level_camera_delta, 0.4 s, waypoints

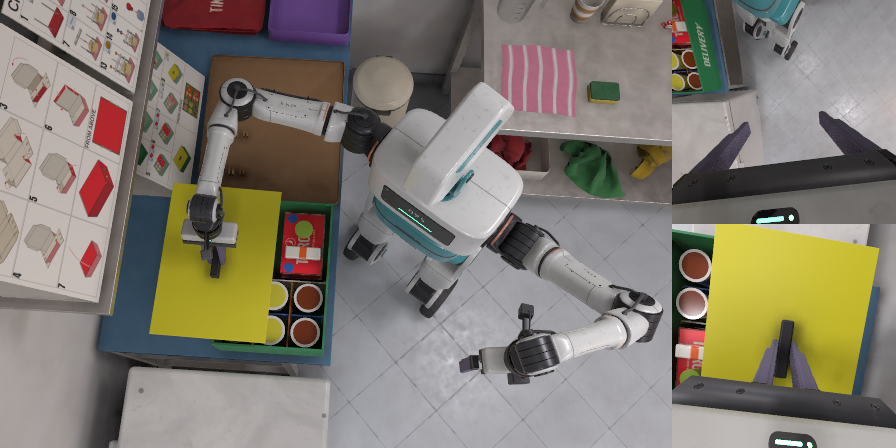R -269 1604 389, -3 98 -21, -100 -1 8, 22. L 375 1342 97, 0 100 0, 100 0 4, 128. Base. Camera 1836, 3 96 29, 100 -3 0

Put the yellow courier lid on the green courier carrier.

R602505487500499499479 L501500500500500500500 B500500500
